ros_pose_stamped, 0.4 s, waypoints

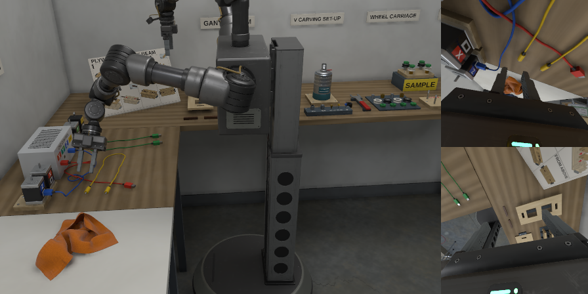R 372 -469 1164, 0 0 -100, 0 -100 0, 110. L 600 217 918, 11 60 -79, -98 -4 -17, 31. Base. Camera 88 1452 1628, 3 -89 -45, -100 -2 -3
right_pose: {position: {x: 0.3721, y: -0.4688, z: 1.1640}, orientation: {x: 1.000, y: 0.000, z: 0.000, w: 0.000}}
right_gripper: {position: 0.1100}
left_pose: {position: {x: 0.6002, y: 0.2170, z: 0.9176}, orientation: {x: -0.700, y: 0.636, z: 0.169, w: 0.276}}
left_gripper: {position: 0.0308}
base: {forward: 0.0000, left: 0.0000, turn_left: 0.000}

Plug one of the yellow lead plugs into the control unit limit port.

right_pose: {position: {x: 0.3725, y: -0.4686, z: 1.1639}, orientation: {x: 1.000, y: 0.000, z: 0.000, w: 0.000}}
left_pose: {position: {x: 0.5929, y: 0.2053, z: 0.9142}, orientation: {x: -0.625, y: 0.694, z: 0.236, w: 0.270}}
base: {forward: 0.0002, left: 0.0000, turn_left: 0.000}
